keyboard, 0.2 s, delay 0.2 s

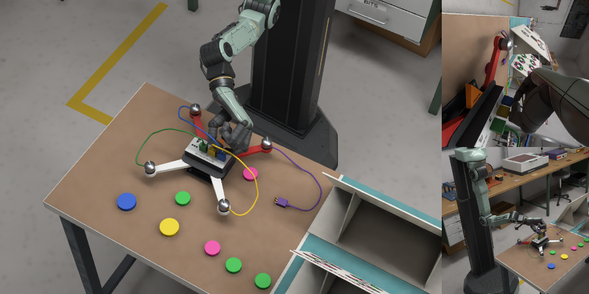R 8 1545 1079, -43 50 -75, 85 -5 -52, 0, tips 22 44 127, 25 65 129, 8 52 78, -13 50 70. Camera 1650, 0 81 58, 100 0 0

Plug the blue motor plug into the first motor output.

> f4 s1 thumb 0 -1 0 index 0 1 1 middle 0 0 3 ring 0 0 2
